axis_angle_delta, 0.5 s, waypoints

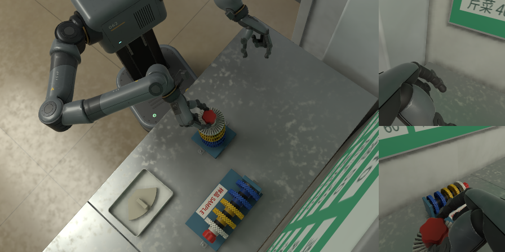R 574 13 257, 33 59 -74, 82 -57 -9, 25, tips 17 17 124, 26 73 125, 6 45 63, -14 42 56. L 488 286 273, 54 -44 -72, -55 -83 9, 37, tips 17 -10 123, 27 -83 125, 6 -44 75, -13 -40 67. Base. Camera 978 -137 1534, -31 7 -95, 55 82 -12

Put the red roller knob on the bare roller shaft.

right position: -0.3 0.2 -0.2; rotation: -0.05 0.01 -1.00 12.0; gripper: 1.0; thumb: 0.1 2.0 -0.4; index: -0.2 -2.1 -0.5; middle: 0.0 0.0 0.0; ring: 0.0 0.0 0.0
left position: 0.1 0.0 0.0; gripper: 3.7; thumb: 0.0 0.0 0.0; index: 0.0 0.0 0.0; middle: 0.0 0.0 0.0; ring: 0.0 -0.1 -0.1
base: 0.0 0.0 0.0
